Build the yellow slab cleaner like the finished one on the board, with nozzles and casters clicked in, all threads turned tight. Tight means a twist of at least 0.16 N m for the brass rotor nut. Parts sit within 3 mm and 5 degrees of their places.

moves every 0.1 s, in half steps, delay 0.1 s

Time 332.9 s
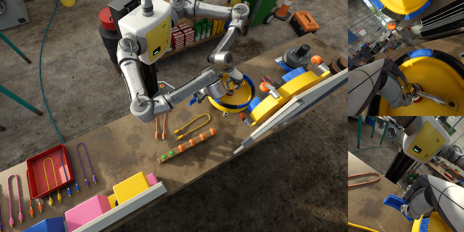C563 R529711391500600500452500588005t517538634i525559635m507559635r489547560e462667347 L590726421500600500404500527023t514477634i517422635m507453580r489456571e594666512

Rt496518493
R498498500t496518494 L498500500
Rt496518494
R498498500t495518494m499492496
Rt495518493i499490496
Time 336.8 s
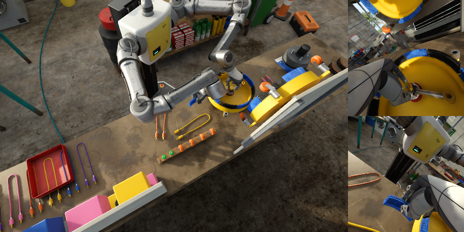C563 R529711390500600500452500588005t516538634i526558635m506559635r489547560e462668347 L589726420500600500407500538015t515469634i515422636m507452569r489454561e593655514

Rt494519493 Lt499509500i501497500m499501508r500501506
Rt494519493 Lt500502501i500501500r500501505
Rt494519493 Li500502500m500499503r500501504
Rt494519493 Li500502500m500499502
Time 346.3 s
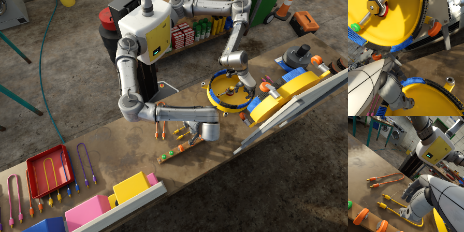C563 R517715340500600502451498587023t515531634i525570636m507570635r489543571e451657344 L598712398500600500419500558034t513484634i516414635m507453580r489457571e589650503

R464518430e508502503
R472520447
R482522466496500500500
R490518483
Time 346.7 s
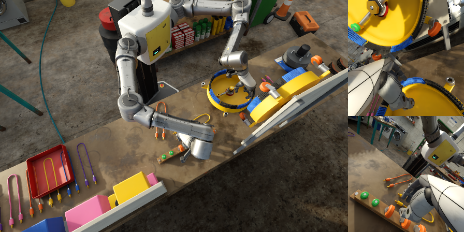C563 R509720323500600502451498587023t515531634i525570636m507570635r489543571e451657344 L598712398500600500419500559034t513484634i516414635m507453580r489457571e590650503

R496508496
hold
hold
hold
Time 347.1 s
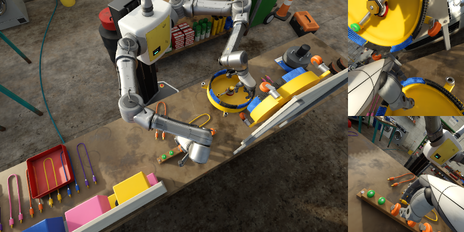C563 R507722321500600501451499587023t515531634i525570636m507570635r489543571e451658344 L598712398500600500419500559034t513484634i516414635m507453580r489457571e590650503

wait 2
R501498506 L500498504
L501498506
R501496506
hold
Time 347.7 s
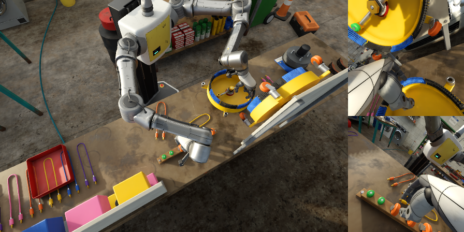C563 R508722321500600501451499587023t515531634i525570636m507570635r489543571e451658344 L598712399500600500419500559034t513484634i516414635m507453580r489457571e590650503

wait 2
Rt500499501i500502501m499499500
Rt498489503i499514503m499491493
Rt496475502i497528502m498480474
Rt494466499i495535498m500477459
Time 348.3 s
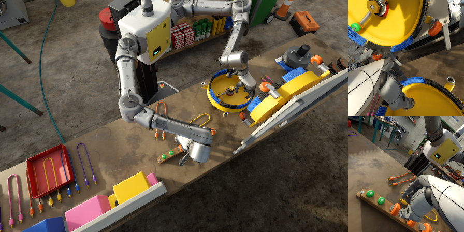C563 R508722321500600501451499587031t514524636i525579638m506564630r489543571e451658344 L598712399500600500419500559034t513484634i516414635m507453580r489457571e590650503

Rt495470497i494527496m500488457
Rm501499476
Ri496505498m501500490
Rm500501495
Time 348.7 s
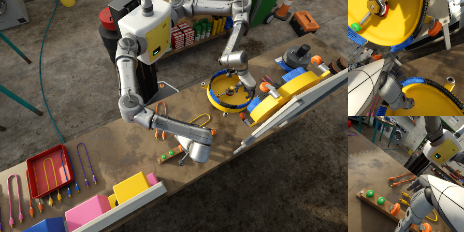C563 R508722321500600501451499587072t509491633i519612635m506547584r489543571e451658344 L598712399500600500419500559034t513484634i516414635m507453580r489457571e590650503

Rt500501500i498499500
R498502504t500505501i499498501
R498506504t501508501i500495500
R496510504t502510500i500492500
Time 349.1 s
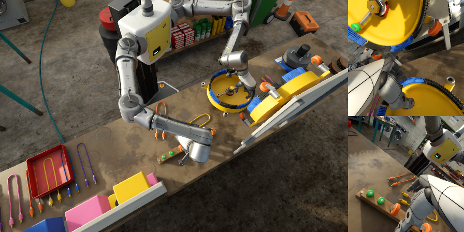C563 R508723321500600501451499587068t509493634i516608636m506548580r489543571e451659344 L598712399500600500419500559034t513484634i516414635m507453580r489457571e590650503

R496510504t502510500i500491500
R496510504t502509500i500491500
R499510506t502509500i500490500
R499510506t502510500i500489500
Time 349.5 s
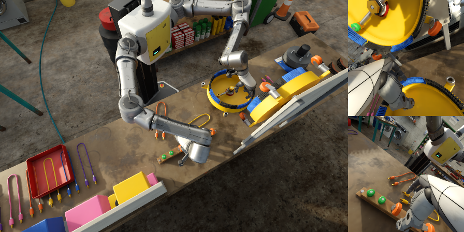C563 R507726321500600501451499587050t511506634i516596636m506548580r489543571e450660344 L598712399500600500419500559034t513484634i516414635m507453580r489457571e590650503

R498510504t500502500i500499500
R498510504t500509500i500492500m500499498r500500498
R498510504t500501500i500498500m500499500r500500501
R498510504t500503500i500496500r500500501
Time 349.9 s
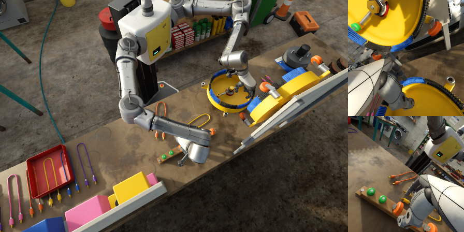C563 R507728322500600501451499587037t513514634i516587636m506547579r489543570e450661344 L598712399500600500419500559034t513484634i516414635m507453580r489457571e590650503

R498510504t500502500i500496500r500500501
R498510504t500510499i501488498m501500498r500500497
R498510504498500498500t500499500i500501500m500501501r501500500
R500510504t500498500r500500501
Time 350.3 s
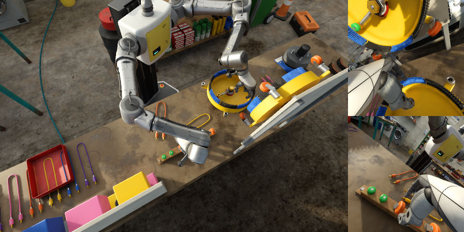C563 R507731322500600501451499587026t514520634i517578635m507547579r489543570e450663343 L598712399500600500419500559034t513484634i516414635m507453580r489457571e590650503

R500508502
R498510502
R498510504e514504502
R498510504
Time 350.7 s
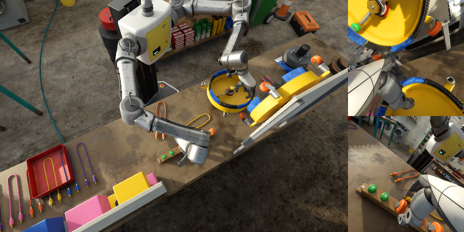C563 R507734322500600500451500587035t513516634i516586636m506547581r489543571e450664343 L598712399500600500419500559034t513484634i516414635m507453580r489457571e590650503

R500508502
R498506504
R498502504
hold
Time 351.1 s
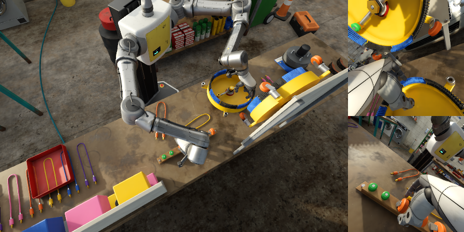C563 R507736322500600500451500587035t513516634i516586636m506547581r489543571e451664343 L598712399500600500419500559034t513484634i516414635m507453580r489457571e590650503

hold
Rt500501500i500499500
R500498504500498502500t501504500i500496500
Rt501505500i500495500
Ri500494500
R498496502t501503500i500494499
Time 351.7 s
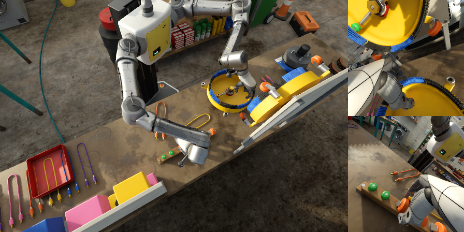C563 R507736322500600500451500587030t513519634i516583636m506547581r489543571e451665344 L598712399500600500419500559034t513484634i516414635m507453580r489457571e590650503

Rt501503500i500494499
Ri500495500
Rt501503500
Rt501504500i500496500
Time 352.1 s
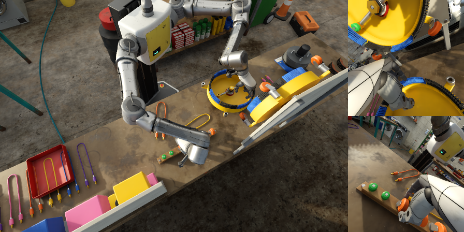C563 R507736322500600500451500587023t514523634i517576635m506547581r489543571e451665344 L598712399500600500419500559034t513484634i516414635m507453580r489457571e590650503

Ri500495500
Ri500495499m500500499
Rt501511498i501488497m500500497r500500497
Rt501518495i502481494m500500496
R498496502t501520495r500500497
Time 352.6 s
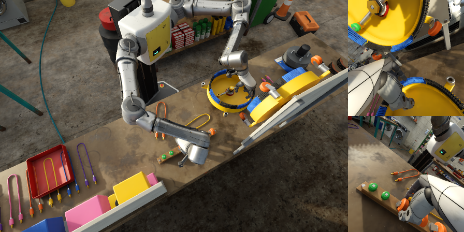C563 R507736322500600500451500587020t514524634i517573635m506547578r489544570e451665344 L598712399500600500419500559034t513484634i516414635m507453580r489457571e590650503

R498492502t502521495i503481495m500500497r500500497
R498486504t502521495m500500497r500500497
R498482504t501520495m500500497r500500497
R500478504t501520495m500500497r500501497
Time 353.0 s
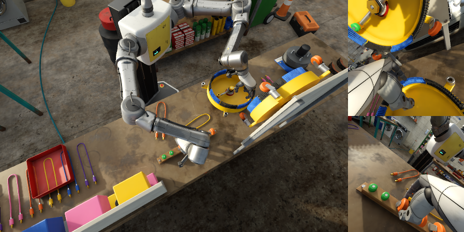C563 R507735322500600500451500587019t514526634i518573636m506548574r489544566e451664344 L598712398500600500419500559034t513484634i516414635m507453580r489457571e590650503

R500474504t501520495i501480494m500500497r500501497
R498470504t501520495m500500497r500501497
R499464506t501520495i502480494m500500497r500501497
R502460518500508500500t501520495m500500497
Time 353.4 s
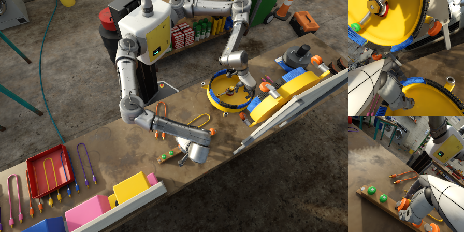C563 R507729322500600500451500587019t514525634i516573635m507548571r489545562e450662344 L598712399500600500419500559034t513484634i516414635m507453580r489457571e590650503

R508458533500516500500t501520495m500501498r500501499
R513460561500524500500t501520495r500501499e482470500
R519462584500532500500t501520495
R526464604500538500500t501520495
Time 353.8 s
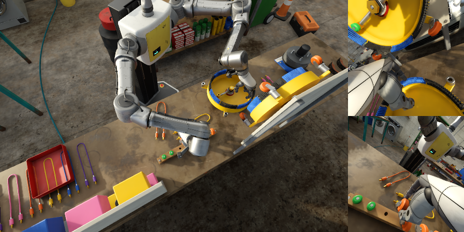C563 R509721331499600500463500593019t514525634i516573635m507548568r489546560e446657343 L598712398500600500419500559034t513484634i516414635m507453580r489457571e590650503

R527468616502540500500t501520495
R529474622502542498500t501520495e474476501
R530476623502544498500t501520495
R530480623502544500500t501520495
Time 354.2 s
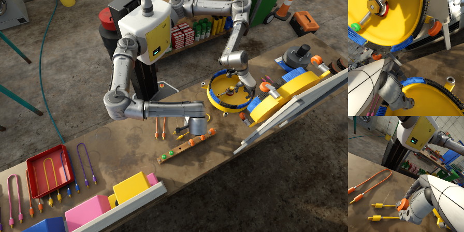C563 R516716355499600499492501600019t514525634i516573635m507548568r489546560e439651343 L598712399500600500419500559034t513484634i516414635m507453580r489457571e590650503

R530482625504542498500t501520495e492482503
R530484623504542498500t501520495e498478504
R530484623502544498500t501520495e507478505
R529486622502542498500t501520495e515476506
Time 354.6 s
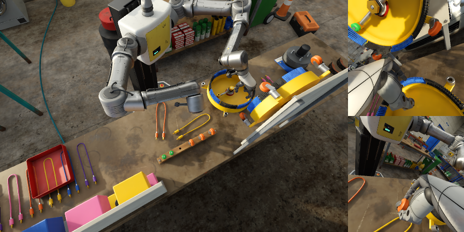C563 R523712380499600499523501597019t514525634i516573635m507548568r489546560e436645344 L598712399500600500419500559034t513484634i516414635m507453580r489457571e590650503

R527488620502540498500t501520495e525474509
R526490608502536498500t501520495e531474511
R522496588502530498500t501520495e533476510
R515504567502524498500t501520495
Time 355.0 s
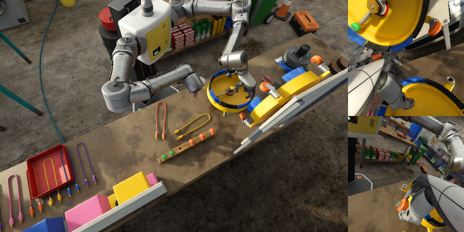C563 R529710403499600500549501587019t514525634i516573635m507548568r489546560e441639346 L598712399500600500419500559034t513484634i516414635m507453580r489457571e590650503

R509512547502518498500t500520495
R505510526t500520495
Rt500520495
Rt500520495
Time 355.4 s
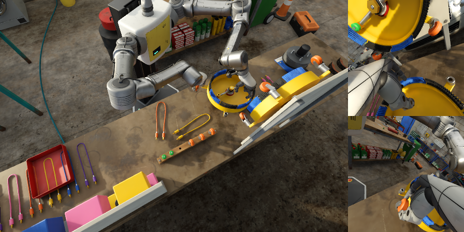C563 R531712411499600500558500581019t514525634i516573635m507548568r489546560e446636348 L598712399500600500419500559034t513484634i516414635m507453580r489457571e590650503

R498498502500502498500t500520495
Rt500520495
Rt500520495
Rt500520495 B500500499
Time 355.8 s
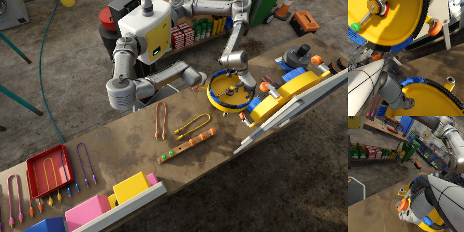C563 R531712411500600500559500581019t514525634i516573635m507548568r489546560e445636347 L598712399500600500419500559034t513484634i516414635m507453580r489457571e590650503

Rt500520495 B498500491
Rt500520495 B495500478
R496498502t500520495 B492501462
Rt500520495 B489502448
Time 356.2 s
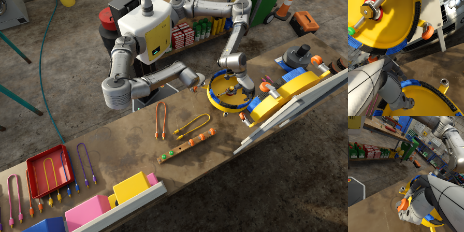C563 R526712409500600500562500578019t514525634i516573635m507548568r489546560e440636348 L593713393499600500422500562034t513484634i516414635m507453580r489457571e589650499

Rt500520495 B487502438
Rt500520495 B486502432
Rt500520495 B485502429
Rt500520495 B486503432
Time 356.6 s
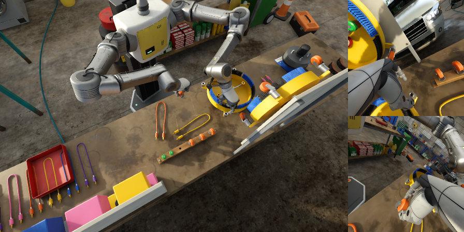C563 R504712399500600500576500565019t514525634i516573635m507548568r489546560e410636355 L566712372500600500435500576034t513484634i516414635m507453580r489457571e583650478

Rt500520495 B487502437
Rt499520495 B489502447
Rt499520495 B491501460
Rt499520495 B495501476
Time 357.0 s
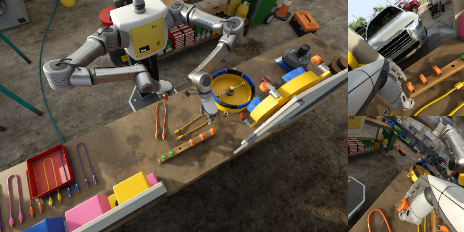C563 R482712395500600500586499551019t514525634i516573635m507548568r489546560e380636369 L538712357500600500449500586034t513484634i516414635m507453580r489457571e573650457

Rt499520495 B498500491
Rt499520495
Rt499520495
Rt499520495
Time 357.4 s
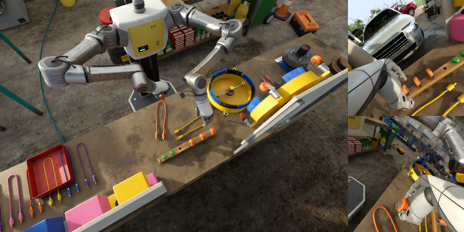C563 R479712395500600500587500549019t514525634i516573635m507548568r489546560e374636373 L534713355500600500451500587034t513484634i516414635m507453580r489457571e570650453

Rt499520495
Rt499520495 L498496504
Rt499520495
Rt499520495
Rt499520495
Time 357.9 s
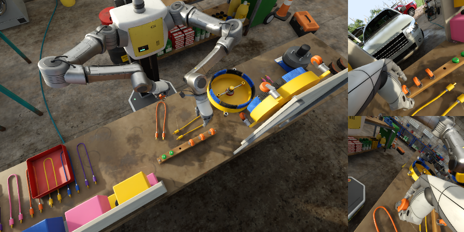C563 R478712395500600500587500549019t514525634i516573635m507548568r489546560e374636373 L534712355500600500451500587034t513484634i516414635m507453580r489457571e571650453

Rt499520495
Rt499520495 L498496500
Rt499520495 L493488489
Rt499520495 L487486471
Rt499520495 L476498448
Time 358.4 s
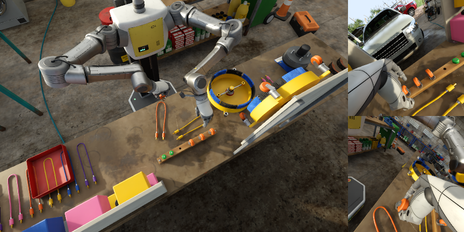C563 R479712395500600500587500549019t514525634i516573635m507548568r489546560e374636373 L533711354500600500451500587034t513484634i516414635m507453580r489457571e570649452

Rt498520495 L468512431
Rt498520495 L465522423
Rt498520495 L468526427
Rt498520495 L474530443e438530452
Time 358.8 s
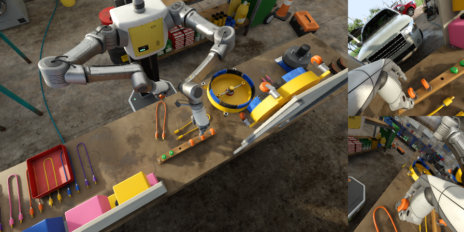C563 R478712395500600500587500549019t514525634i516573635m507548568r489546560e374636373 L527714340499600501451499587034t513484634i516414635m507453580r489457571e559653441

Rt498520495 L481534460e452530465
Rt498520495 L490530479e469526477
Rt498520495 L497524494
Rt498520495 L500512502
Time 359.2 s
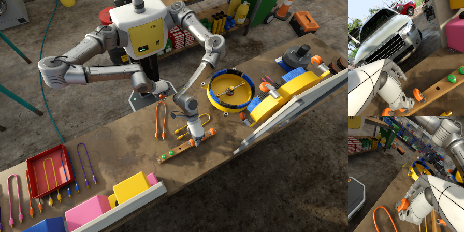C563 R478712395500600500587500549019t514525634i516573635m507548568r489546560e374636373 L523721330500600501451499587034t513484634i516414635m507453580r489457571e549658434

Rt498520495
Rt498520495
Rt498520495
Rt498520495 L500500502
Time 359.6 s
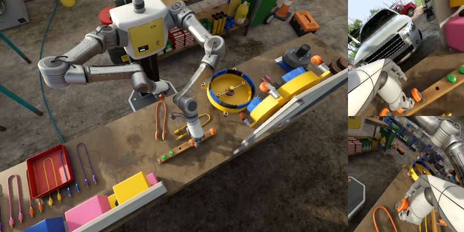C563 R478712395500600500587500549019t514525634i516573635m507548568r489546560e374636373 L523722330500600500451500587034t513484634i516414635m507453580r489457571e549659434

Rt498520495 L502510504
Rt498520495 L502524504
Rt498520495 L500538504
Rt498520495 L500544504
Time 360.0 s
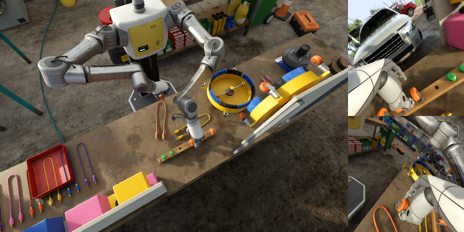C563 R478712395500600500587500549019t514525634i516573635m507548568r489546560e374636373 L523726330500600500451500587034t513484634i516414635m507453580r489457571e549661434

Rt498520495 L500542504
Rt498520495 L500534504500500498500
Rt497520495 L500524504
Rt497520495 L500512504
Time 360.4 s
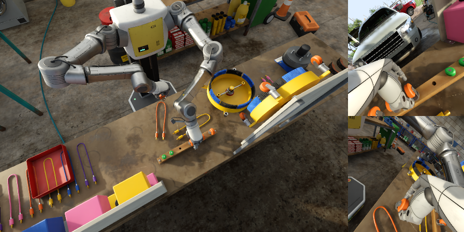C563 R478712395500600500587500549019t514525634i516573635m507548568r489546560e374636373 L523735330500600500451500587034t513484634i516414635m507453580r489457571e548667433

Rt497520495
Rt497520494
Rt497520494
Rt497520495
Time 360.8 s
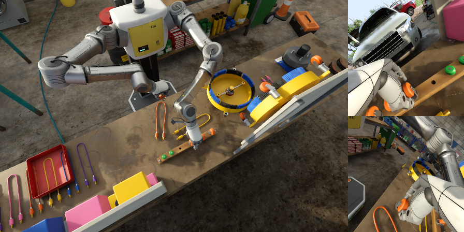C563 R478712395500600500587500549019t514525634i516573635m507548568r489546560e374636373 L523736330501600500451500587034t513484634i516414635m507453580r489457571e548668433

Rt497520495 Lt501496500i500502500
Rt497520495 L502498504498498502500t501494500i500505500
Rt497520495
Rt497520495 Lt501496500i500505500
Rt497520495 Lt501496500i500505500
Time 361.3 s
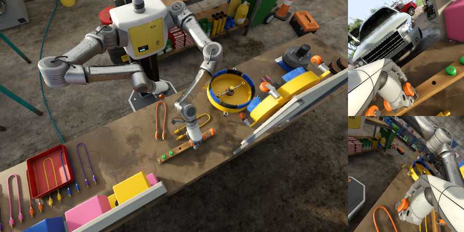C563 R478712395500600500587500549019t514525634i516573635m507548568r489546560e374636373 L523736330500600500450500587027t514479634i517418635m507453580r489457571e548669434

Rt497520495 Li500505500
Rt497520495 Lt501496500i500505500
Rt497520495 Lt500501500i500505500
Rt497520495 Lt500501500i500502500
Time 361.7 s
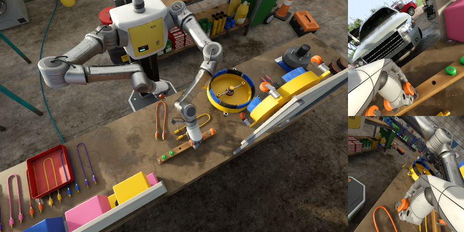C563 R478712395500600500587500549019t514525634i516573635m507548568r489546560e374636373 L523736330500600500450500587021t514476634i517423636m507453580r489457571e548669434

Rt497520495 Lt500493499i500506499m500500499r500500499
Rt497520495 Lt502483496i501512497m500500497r500500497
Rt497520495 Lt502477494i502519495m500500496
Rt496520495 Lt502479494r500500497
